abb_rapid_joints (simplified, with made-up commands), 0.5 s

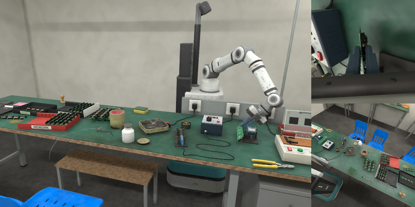R joints 57 60 75 -34 76 54, 266 -545 56, -66 4 -75, 75 -5 -66, 8. Torso joints 466. Base. Camera 54 -1851 569, -23 93 -30, 97 24 0
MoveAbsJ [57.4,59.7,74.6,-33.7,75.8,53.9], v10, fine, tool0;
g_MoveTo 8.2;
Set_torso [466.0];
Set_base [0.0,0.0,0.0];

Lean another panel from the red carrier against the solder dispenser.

MoveAbsJ [56.7,62.9,72.3,-34.8,77.1,55.3], v40, fine, tool0;
g_MoveTo 0.3;
